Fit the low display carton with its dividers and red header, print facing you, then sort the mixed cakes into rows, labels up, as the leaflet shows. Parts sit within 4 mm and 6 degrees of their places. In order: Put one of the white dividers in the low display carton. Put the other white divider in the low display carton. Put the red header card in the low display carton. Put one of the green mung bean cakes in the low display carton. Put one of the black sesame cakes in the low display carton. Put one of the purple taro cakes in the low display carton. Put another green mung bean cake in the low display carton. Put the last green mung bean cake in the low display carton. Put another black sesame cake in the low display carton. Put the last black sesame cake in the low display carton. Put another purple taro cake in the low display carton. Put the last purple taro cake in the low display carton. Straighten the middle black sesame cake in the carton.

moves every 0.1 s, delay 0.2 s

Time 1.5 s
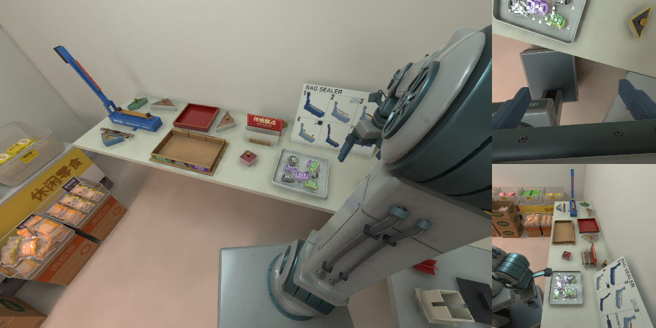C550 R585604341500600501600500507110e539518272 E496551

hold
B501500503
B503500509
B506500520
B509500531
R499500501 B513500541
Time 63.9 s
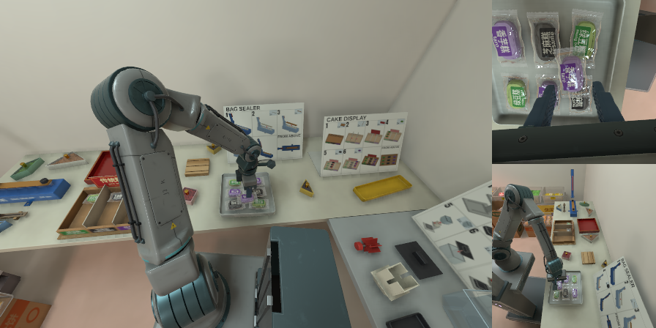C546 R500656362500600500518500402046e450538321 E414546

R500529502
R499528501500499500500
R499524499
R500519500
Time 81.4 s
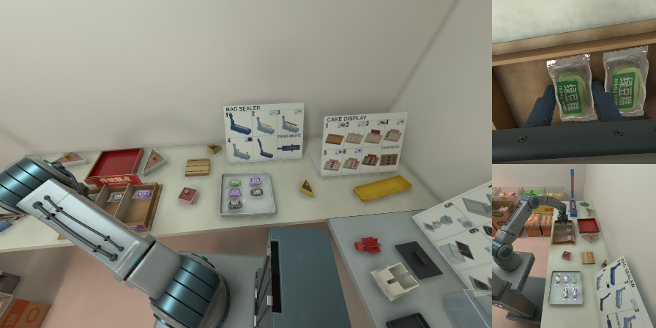C546 R327677349500600500495500600045e390575305 E414546

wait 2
R500487500
R500472500
R499456500
R501449500
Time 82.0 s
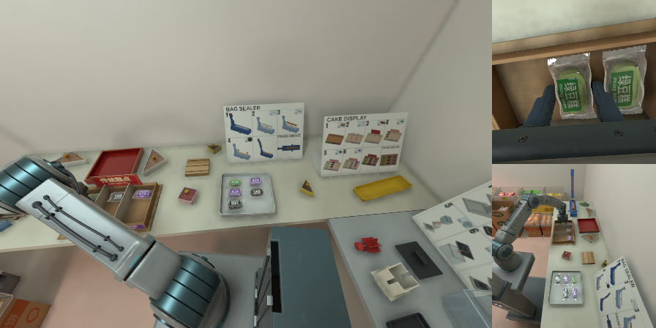C546 R328674349500600500495500600046e390574305 E414546

R504442501e513473490
R511442503
R529457507
R549477513500501500500
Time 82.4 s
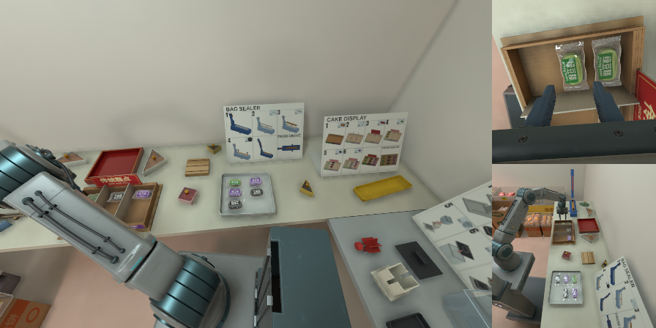C546 R328653349500600500495500600046e395564302 E414546

R562492515
R564497515
R563500514
R564500515
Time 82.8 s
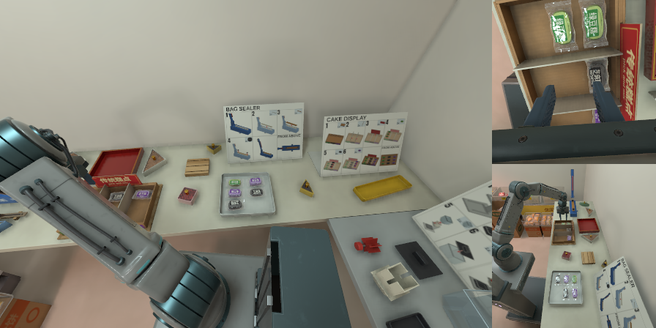C546 R348644354499600500496500600046e406550301 E414546

R564499515
R564499516500501499500
R563500516
R564500515
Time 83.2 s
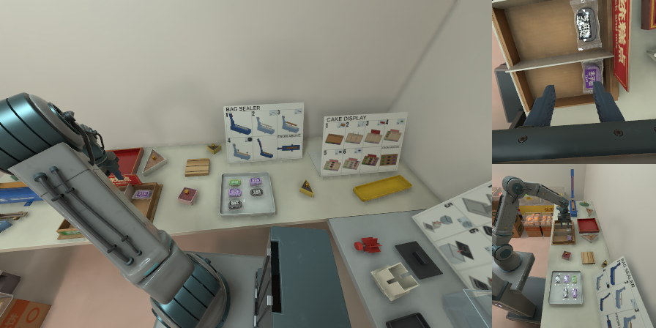C546 R373644360499600500496500600046e419540302 E414546

R564499515
R563499515499501500500
R563500515
R563500515
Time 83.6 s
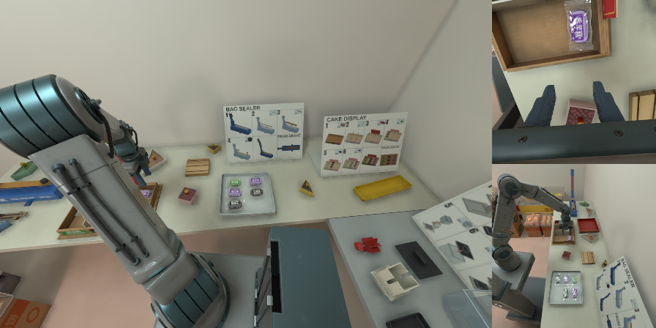C546 R399644367500600501497499600046e431534304 E414546

R564500515
R564500515
R564500515
R563499515
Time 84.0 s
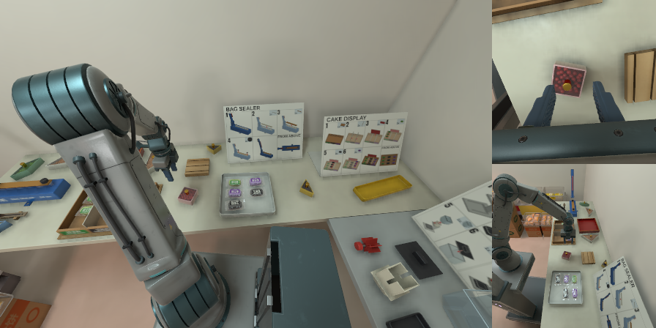C546 R422644372500600500498500600046e442531306 E414546

R563500515500501500500
R563500515e517503512
R564500515
R563501515
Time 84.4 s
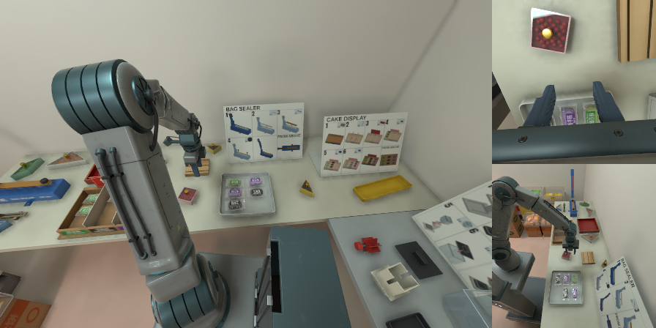C546 R451644380499600500498500600046e451531310 E414546

R561507514
R554516513500501499500
R539529509
R523539505
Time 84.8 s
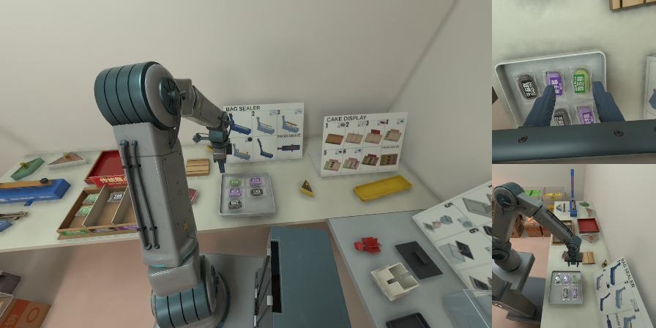C546 R475646386499600500499500600046e458533317 E414546

R510538502
R503529501
R500515500
hold
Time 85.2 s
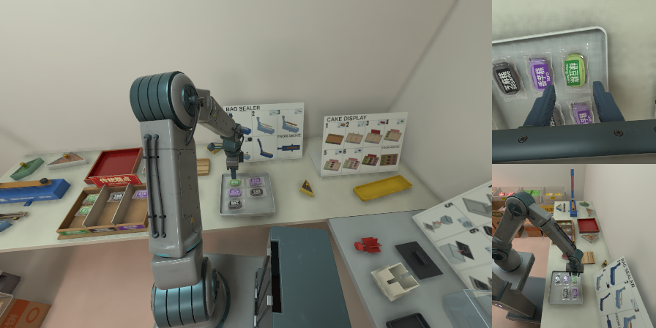C546 R484660388500600500499500600046e463540327 E414546

hold
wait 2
R499510501500500501505
R499521501
R500529501500501500500
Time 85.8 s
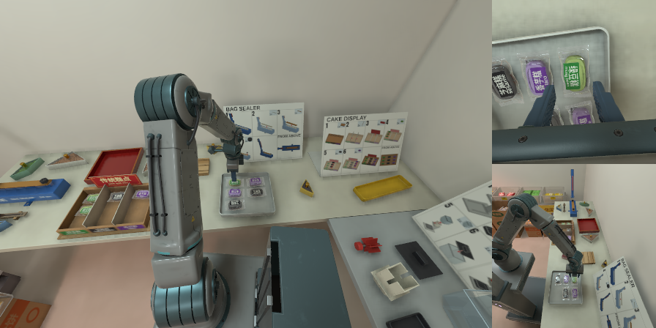C546 R484662388500600500499500600046e463542329 E414546

R500528501
R500524500
R500519500
R500511500
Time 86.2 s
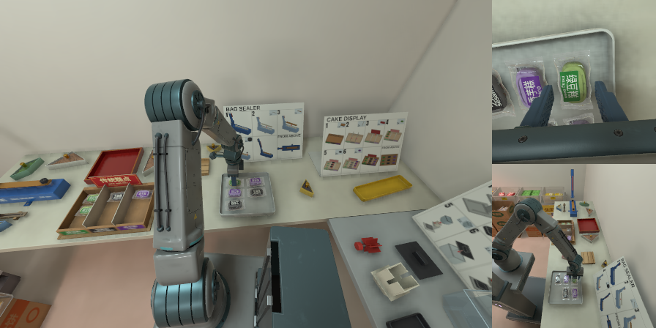C546 R484672388500600500500500600051e464547335 E414546

hold
hold
hold
R500500500500500500485
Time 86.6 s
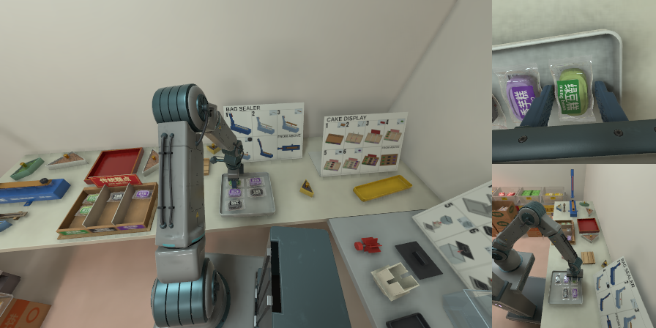C546 R484677388500600500500500600051e465550338 E414546

hold
hold
hold
hold
